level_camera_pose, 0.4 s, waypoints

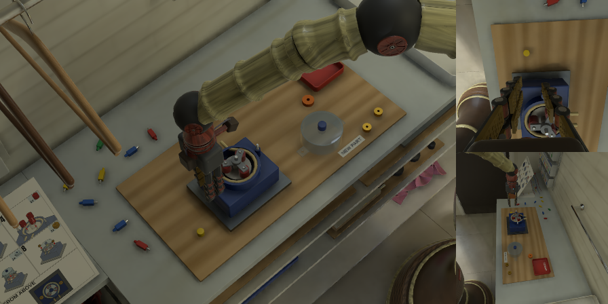R -137 1395 810, 0 100 0, -65 0 76, 33. Camera 1563, -5 84 54, 100 7 0
R466849453500600500435500576033

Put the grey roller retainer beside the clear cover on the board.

R478844470501600500435501576033
